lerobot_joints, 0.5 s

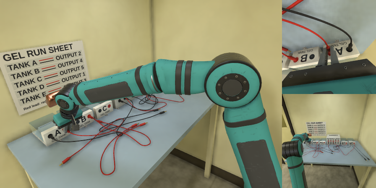R joints -8 16 89 -14 47 27, 913 83 54, 49 -10 -87, 21 98 0, 11. Camera 258 506 505, 46 -80 -40, -88 -47 -7
{"j1.pos": -8.1, "j2.pos": 15.8, "j3.pos": 89.2, "j4.pos": -13.6, "j5.pos": 47.1, "j6.pos": 26.9, "grip.pos": 10}

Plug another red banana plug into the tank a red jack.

{"j1.pos": -7.7, "j2.pos": 17.5, "j3.pos": 87.0, "j4.pos": -13.2, "j5.pos": 47.3, "j6.pos": 26.1, "grip.pos": 0}
